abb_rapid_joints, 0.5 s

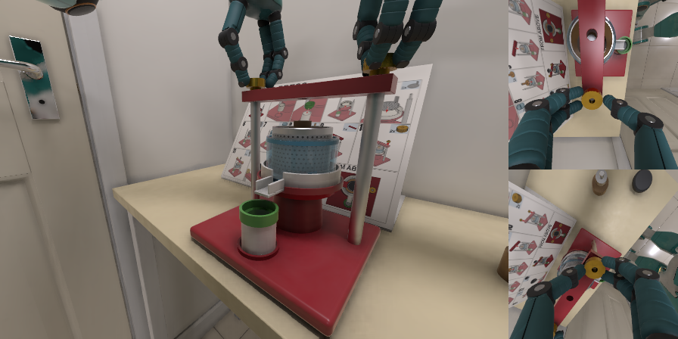R joints 132 31 -67 90 106 -101 -117, 424 73 235, 0 0 -100, -88 -47 0, 20, tips 0 -19 145, 12 19 146, -12 18 146. L joints 113 81 -54 113 -70 107 -127, 444 240 234, -1 1 -100, -98 19 1, 28, tips 0 23 145, 12 -22 146, -12 -23 147. Torso joints 364. Base. Head 34 15. Camera 170 53 175, 80 55 -26, 56 -83 0
T_ROB_R: MoveAbsJ [132.5,31.4,-66.6,90.1,106.3,-101.2,-117.5], vmax, fine, tool0;
T_ROB_R: g_MoveTo 20.1;
T_ROB_R: Set_thumb [0.0,-18.5,144.8];
T_ROB_R: Set_index [11.5,19.5,146.0];
T_ROB_R: Set_middle [-11.5,17.9,146.1];
T_ROB_L: MoveAbsJ [112.6,80.9,-53.9,113.3,-70.3,107.2,-127.4], vmax, fine, tool0;
T_ROB_L: g_MoveTo 28.4;
T_ROB_L: Set_thumb [0.0,22.8,145.1];
T_ROB_L: Set_index [11.5,-22.2,146.4];
T_ROB_L: Set_middle [-11.5,-23.1,146.5];
Set_torso [364.1];
Set_base [0.0,0.0,0.0];
Set_head [34.4,15.0];

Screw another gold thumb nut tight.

T_ROB_R: MoveAbsJ [137.6,33.7,-73.8,90.6,111.3,-95.8,-51.9], vmax, fine, tool0;
T_ROB_R: g_MoveTo 4.5;
T_ROB_R: Set_thumb [0.0,5.4,132.7];
T_ROB_R: Set_index [11.5,-0.2,138.5];
T_ROB_R: Set_middle [-11.5,-1.4,138.8];
T_ROB_L: MoveAbsJ [117.3,82.0,-59.9,113.3,-69.1,104.7,-61.0], vmax, fine, tool0;
T_ROB_L: g_MoveTo 31.8;
T_ROB_L: Set_thumb [0.0,24.3,145.1];
T_ROB_L: Set_index [11.5,-23.7,146.4];
T_ROB_L: Set_middle [-11.5,-23.7,146.5];
Set_head [34.2,15.0];
